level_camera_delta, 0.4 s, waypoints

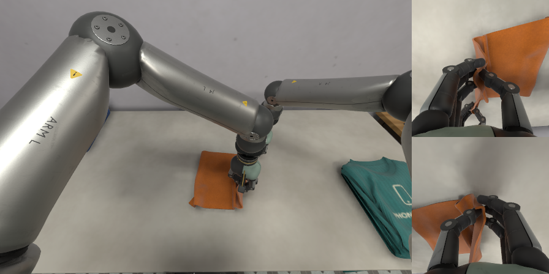R 215 606 462, -5 100 1, 97 5 -25, 2, tips 0 -6 142, 23 3 144, 0 13 147, -23 3 144. L 127 553 277, 5 100 -3, -93 6 36, 0, tips 0 5 143, 23 0 144, 0 -12 148, -23 -1 144. Base. Head 0 48. Camera 666, 0 75 67, 100 0 0

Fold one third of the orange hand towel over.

R478449503499513498498t500509496i500498500m500489497r500500500 L473464502501506504499t500490495i500500500m500512496r500501500 B500500500
